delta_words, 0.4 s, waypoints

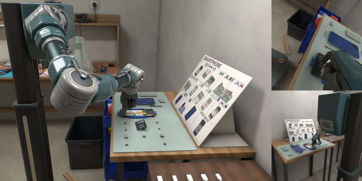R -49 428 889, -15 98 -13, 0 14 99, 38, tips 15 11 114, 15 84 115, 6 44 74, -10 40 66, -22 39 60. Base. Camera 1306, 1 33 94, 100 -2 0

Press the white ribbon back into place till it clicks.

R down 8 away 1 close 1t500500500i500500500m500500500r500500499l500500499 B500500500
